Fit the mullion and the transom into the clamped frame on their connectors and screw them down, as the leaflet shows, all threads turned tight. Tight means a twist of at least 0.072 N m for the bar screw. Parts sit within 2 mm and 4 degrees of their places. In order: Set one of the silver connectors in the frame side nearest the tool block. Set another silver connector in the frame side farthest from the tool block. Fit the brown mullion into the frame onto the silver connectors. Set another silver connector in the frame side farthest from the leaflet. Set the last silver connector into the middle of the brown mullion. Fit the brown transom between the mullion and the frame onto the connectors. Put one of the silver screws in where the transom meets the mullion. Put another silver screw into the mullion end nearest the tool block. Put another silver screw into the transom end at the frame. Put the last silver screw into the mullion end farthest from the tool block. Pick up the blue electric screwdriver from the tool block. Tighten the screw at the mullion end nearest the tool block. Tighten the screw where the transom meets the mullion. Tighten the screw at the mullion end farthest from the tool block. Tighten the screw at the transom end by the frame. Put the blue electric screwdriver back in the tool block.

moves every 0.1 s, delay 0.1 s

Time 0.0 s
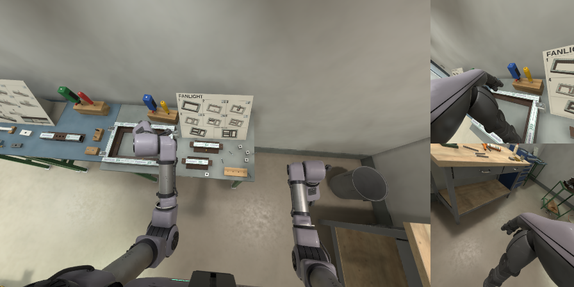C569 R612707268513597520524516404096t515488623i526605624m505606625r484606622l460602603e572650208 L429663326502599517564512424096t515512623i526395624m505394625r484394622l460398603e453650225

hold
Lm500502500
Lm500519499r501511501l500502501
Lm500544485r504542494l505524507
Lm500555462r505563467l511553495
Li500501500m500540457r503549448l512560467
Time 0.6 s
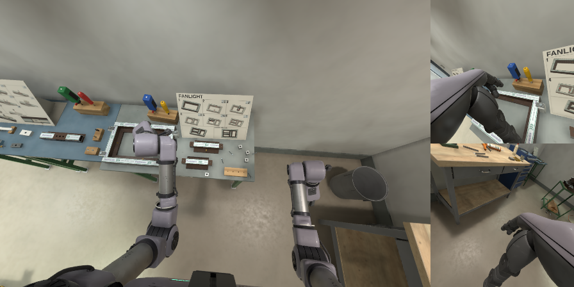C569 R612707268513597520524516404096t515488623i526605624m505606625r484606622l460602603e572650208 L429663326502599517564512424085t515512623i526395624m505429617r487425620l464414609e453650225

Lm500517470r501521458l507537454
Lr500503480l501509467
Li500499500m500501494r500501493l499498485
Lm500500495r500500495l500499494
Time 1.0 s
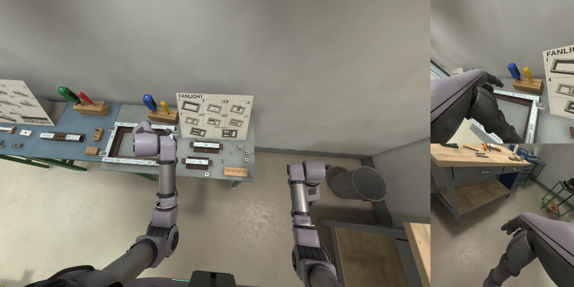C569 R612707268513597520524516404096t515488623i526605624m505606625r484606622l460602603e572650208 L429663326502599517564512424071t515512623i526396624m505457579r489460570l473463564e453650225

B500499496
B499495485
Ll500500499 B497490471
B495485457
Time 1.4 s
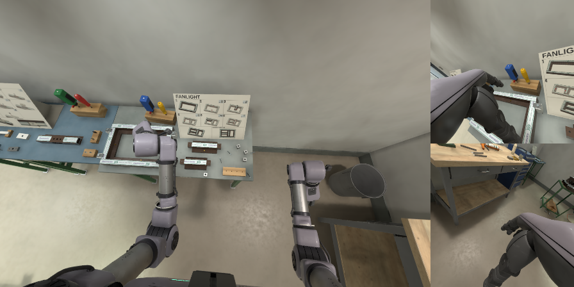C569 R616708266513597520522517404096t515488623i526605624m505606625r484606622l460602603e575650207 L433664326502599517563512423072t515512623i526395625m505457574r489460566l473462560e456651224

B493481445
B492479437
B492477430
B492476429
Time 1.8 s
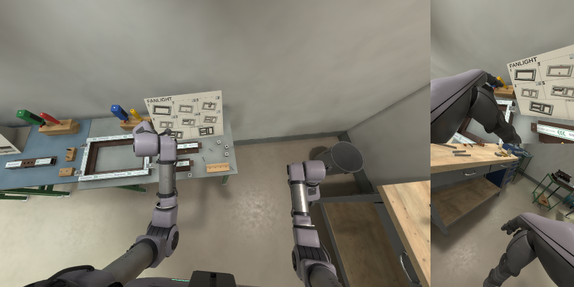C569 R622704262513597520522516404096t515488623i526605624m505606625r484606622l460602603e580647204 L440661322502599516563512423072t515512623i526395625m505457574r489460566l473462559e461648220

B491476428
B492477432
B493480438
B494483449
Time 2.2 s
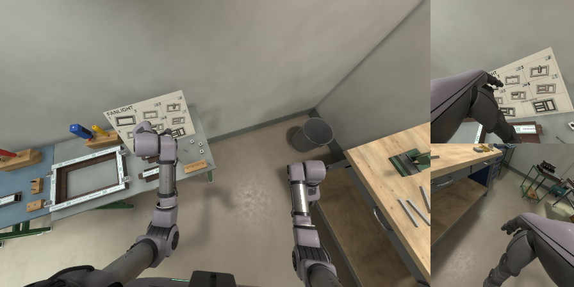C569 R618705265513597520522517404096t515488623i526605624m505606625r484606622l460602603e575648207 L436662326502599516563512423072t515512623i526395625m505457574r489460566l473462559e457648224

B495487460
B497492474
B499496488
hold
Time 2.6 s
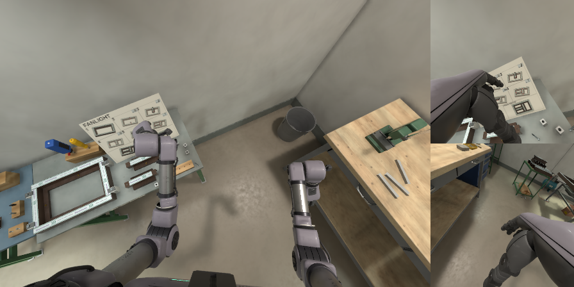C569 R616706263512597520524517404096t515488623i526605624m505606625r484606622l460602603e576648203 L433662320501599516564512424072t515512623i526395625m505457574r489460566l473462559e457649219

hold
hold
hold
hold
R500501500 L500501500
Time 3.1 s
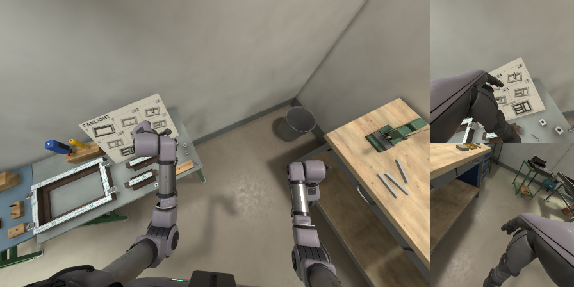C569 R615706263513597520524516404096t515488623i526605624m505606625r484606622l460602603e576648203 L432662320502599517564512424072t515512623i526395625m505457574r489460566l473462559e457649219

R500506500e500506500 L500506500e500506500
R500513500e500513500 L500513500e500513500
R500519500e500519500 L500519500e500519500
R500524500e499521500 L500524500e500521499
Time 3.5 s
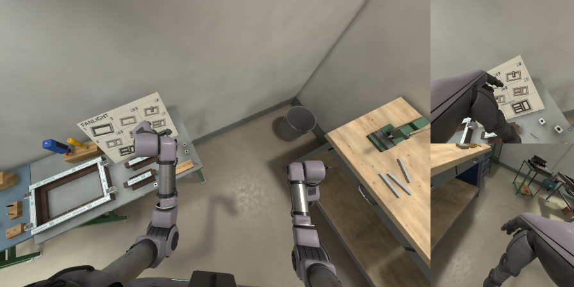C568 R614707270513597520524516404096t515488623i526605624m505606625r484606622l460602603e575648209 L431663327502599517564512424072t515512623i526395625m505457574r489460566l473462559e456649226

R500526500e499522501 L500526500e499522498
R500522500e500521500 L500523499e500521499
R500520500e500520500 L500520500e500520500
R500521500e500521500 L500521500e500521500
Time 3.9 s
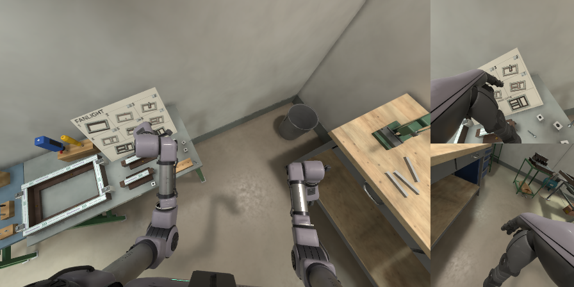C569 R618712268513597520524517404096t515488623i526605624m505606625r484606622l460602603e578651207 L435668325502599517564512424072t515512623i526395625m505457574r489460566l473462559e460652223

R500521499e500521500 L500520500e500521500
R500520500e500521499 L500520500e500521500
R500520500e500521500 L500520500e500521500
R500520500e500521500 L500520500e500521500
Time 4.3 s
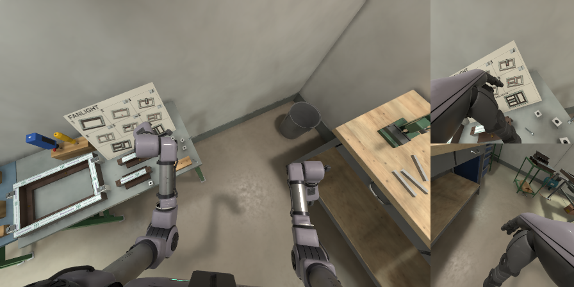C569 R614711268512597520525516405096t515488623i526605624m505606625r484606622l460602603e575651208 L431667324502599517565512425072t515512623i526395625m505457574r489460566l473462559e456651222

R500517500e501520499 L500517500e501520502
R500510500e502516499 L500510500e501516503
hold
hold
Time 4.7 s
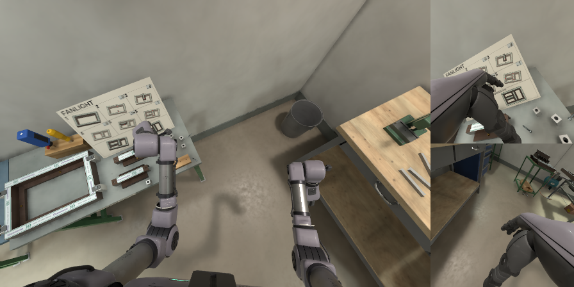C569 R615707267513597520524516404096t515488623i526605624m505606625r484606622l460602603e575649206 L431663323502599517564512424072t515512623i526395625m505457574r489460566l473462559e456650222

hold
hold
L500501500
R500499499499497500500 L499504502501499498500t500497501i500503501
R499495498497491500500 L498511505502496492500t500494501i499506501
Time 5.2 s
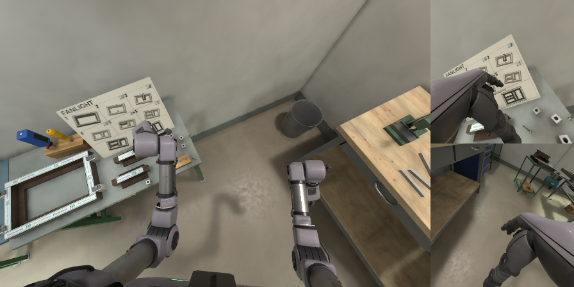C569 R616706266513597520524516404096t515488623i526605624m505606625r484606622l460602603e576649206 L433662324502599517564512424072t515512623i526395625m505457574r489460566l473462559e458649223

R497491496495484499500 L497519508503493486500t500491501i499509501
R495488494493477499500 L495526512506490480500t500490500i499510500
R495486493492473499500 L494531513508488477500t500490500i499510500
R494485494492472498500 L494533512509488476500t500490500i499510500
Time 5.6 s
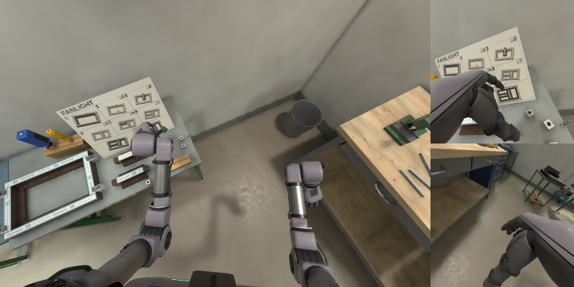C569 R615702264509598515545510411096t515488623i526605624m505606625r484606622l460602603e574649203 L433670328519596523572502431057t515503624i525405626m505457574r489460566l473462559e449650222

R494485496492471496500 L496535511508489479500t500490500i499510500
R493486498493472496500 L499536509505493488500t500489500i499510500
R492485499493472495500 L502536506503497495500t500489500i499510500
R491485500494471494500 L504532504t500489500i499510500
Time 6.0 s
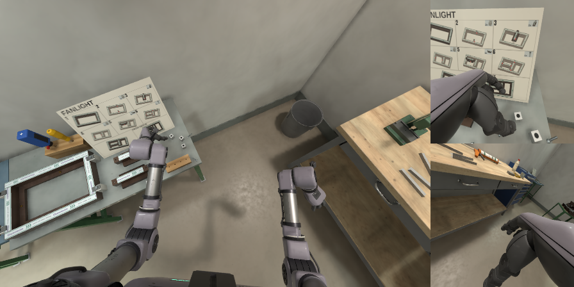C569 R612696262508599507578498438096t515488623i526605624m505606625r484606622l460602603e567650196 L432684333540584536580487442038t515490624i524418626m505457574r489460566l473462559e440651220

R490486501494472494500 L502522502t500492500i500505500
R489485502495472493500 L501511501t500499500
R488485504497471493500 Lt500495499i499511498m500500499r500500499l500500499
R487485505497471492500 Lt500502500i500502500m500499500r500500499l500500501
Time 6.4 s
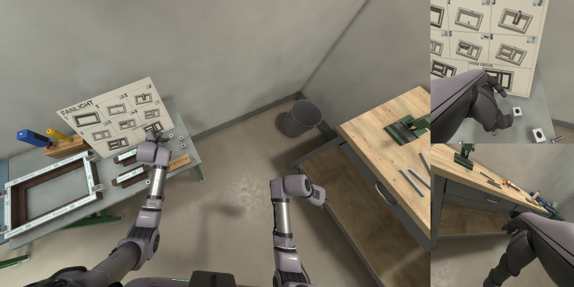C569 R608689263516599503596485477096t515488623i526605624m505606625r484606622l460602603e558650187 L433694334541583538581486443023t515480624i523427626m505457574r489460566l473462559e441651220

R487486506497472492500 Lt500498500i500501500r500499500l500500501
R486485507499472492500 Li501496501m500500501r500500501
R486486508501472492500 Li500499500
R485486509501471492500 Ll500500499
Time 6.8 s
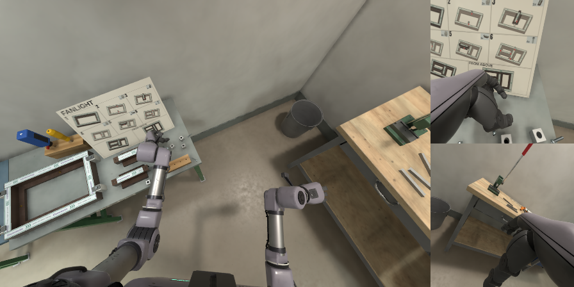C569 R603682265526596507594474521096t515488623i526605624m505606625r484606622l460602603e550648177 L433694334541583538581486443021t515479624i523430626m505456574r489460566l473462560e441651220

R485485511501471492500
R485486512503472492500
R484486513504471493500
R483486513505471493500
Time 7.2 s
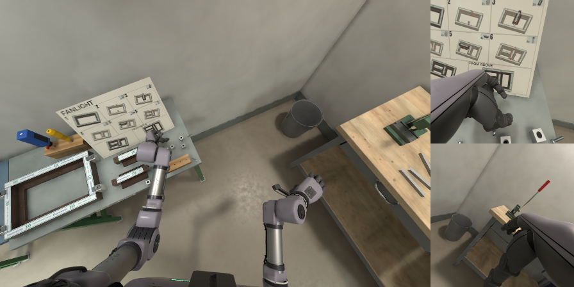C569 R597675270532592520573462557096t515488623i526605624m505606625r484606622l460602603e546644167 L433694334541583538581486443020t515478624i523430626m505456575r489460567l473462559e441651220

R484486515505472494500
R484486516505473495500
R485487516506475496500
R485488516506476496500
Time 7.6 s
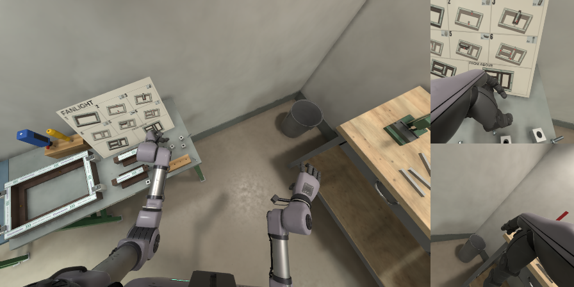C569 R589669277530587539539452579096t515488623i526605624m505606625r484606622l460602603e550642160 L433694334541583538581486443020t515478624i523430626m505456575r489460567l473462559e441651220

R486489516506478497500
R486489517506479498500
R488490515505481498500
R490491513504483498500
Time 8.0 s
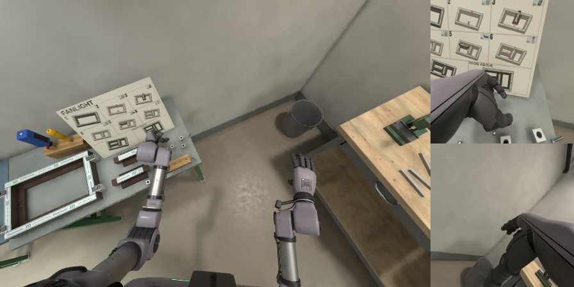C569 R583664285519582554509444582096t515488623i526605624m505606625r484606622l460602603e557641160 L433694334541583538581486443020t515478624i523430626m505456575r489460567l473462559e441651220

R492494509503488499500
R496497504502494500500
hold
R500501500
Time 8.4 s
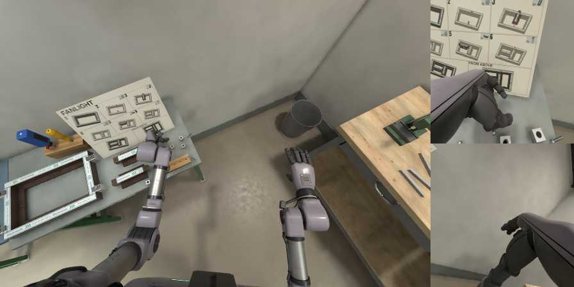C569 R579661289511579561493440580096t515488623i526605624m505606625r484606622l460602603e564642161 L433694334541583538581486443020t515478624i523430626m505456575r489460567l473462559e441651220

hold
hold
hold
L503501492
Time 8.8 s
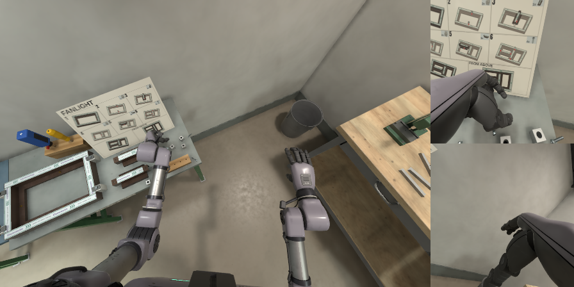C569 R579661289510579561493440580096t515488623i526605624m505606625r484606622l460602603e564642161 L433694334541583538581486443020t515478624i523430626m505456575r489460567l473462559e441651220

L506502483
L508504475500499499500
L509505473
L509507478500499500500
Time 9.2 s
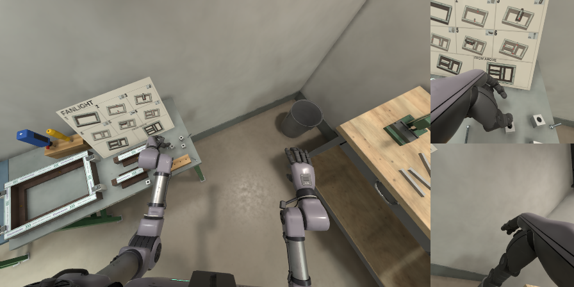C569 R579661289510579561493440580096t515488623i526605624m505606625r484606622l460602603e564642161 L435695326541583538581486443020t515478624i523430626m505456575r489460567l473462559e443651213

L510510485
L510514496
L509516504
L508515506
